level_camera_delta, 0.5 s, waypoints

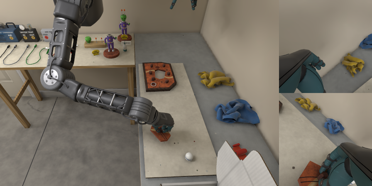R 101 684 451, 0 100 0, 96 0 29, 9, tips 15 33 124, 24 57 125, 6 56 124, -10 42 57. L 233 350 1004, 0 100 0, -100 0 6, 96, tips 15 12 123, 21 -106 124, 4 -106 125, -13 -107 122. Base. Camera 762, 0 71 71, 100 0 0

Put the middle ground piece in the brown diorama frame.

R503474544500507499491t501511497i498492497m500496498r500500499 L500500500 B500500500
